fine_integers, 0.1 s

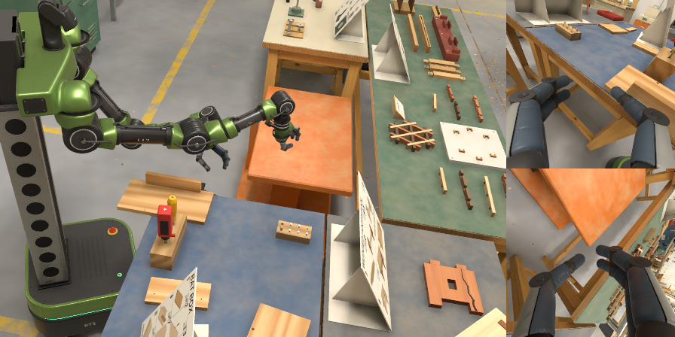R 869 -155 909, 57 34 -75, 57 49 66, 16, tips 0 -17 146, 12 16 147, -12 16 147. L 552 -179 852, 16 -92 -35, -97 -22 13, 59, tips 0 38 145, 12 -37 146, -12 -37 146. Base. Camera 102 -1622 2108, 30 71 -64, 95 -31 9
86948,-15474,90861,11502,23505,8298,1580,0,-1696,14553,1152,1606,14675,-1151,1583,14689,55245,-17859,85195,16889,-12278,10392,5861,0,3844,14508,1152,-3726,14610,-1151,-3727,14616,0,0,0

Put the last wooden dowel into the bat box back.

85473,-22402,88788,9074,25169,7126,1632,0,-1751,14590,1152,1638,14669,-1151,1571,14693,55245,-17872,85193,16882,-12271,10396,5902,0,3871,14510,1152,-3723,14611,-1151,-3724,14617,1,0,3
